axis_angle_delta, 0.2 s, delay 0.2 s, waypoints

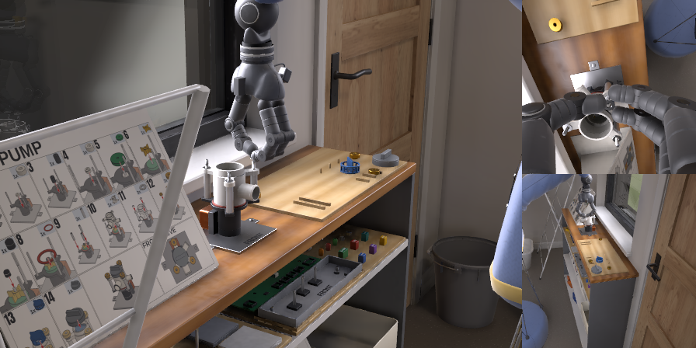R 611 158 1008, 0 0 -100, -98 21 0, 4, tips 0 -15 159, 15 8 159, -15 15 161. Camera -175 1274 1427, 54 -78 -32, -82 -57 0

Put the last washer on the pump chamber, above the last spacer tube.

position: 0.2 0.0 0.0; rotation: -0.17 0.80 -0.58 0.5; gripper: 0.0; thumb: 0.0 0.2 -0.1; index: 0.0 0.0 0.0; middle: 0.0 -0.6 -0.3
